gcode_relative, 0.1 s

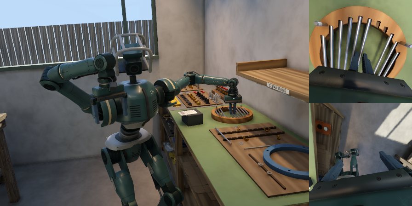R 383 -323 315, 0 0 -100, 0 -100 0, 110. L 214 660 41, 1 0 -100, -64 -77 0, 12. Base. Camera 1218 -713 623, -78 56 -28, 60 80 -7

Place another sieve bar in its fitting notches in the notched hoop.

T2 G91 G1 X4.2 Y-2.9 Z5.0 A0.0 B0.0 C-1.0 S12.0
